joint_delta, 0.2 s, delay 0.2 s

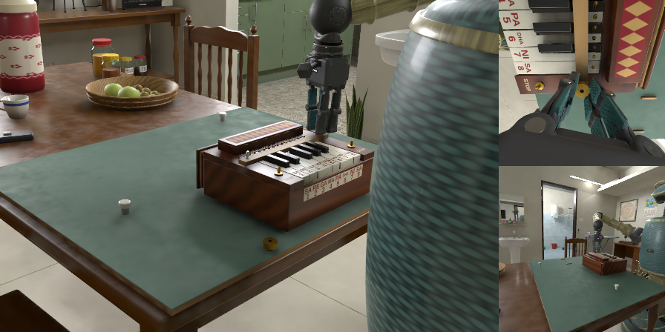R joints 143 61 40 131 107 74 -15, 541 -292 146, 0 0 -100, 95 -31 0, 21. Torso joints 507. Base. Camera -169 682 508, 64 -68 -36, -72 -70 3

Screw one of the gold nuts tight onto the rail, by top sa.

R532480458499514473989479 B500500500
